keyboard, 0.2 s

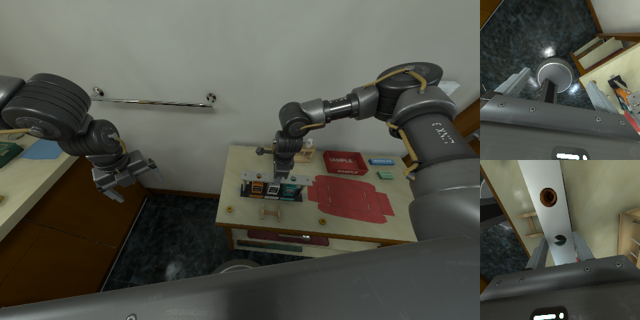R 152 571 360, 0 100 0, 10 0 100, 47. L -304 438 238, 0 100 0, 81 0 58, 110. Camera 1540, 0 79 62, 100 0 0

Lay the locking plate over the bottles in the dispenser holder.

R> a1 f4 x14
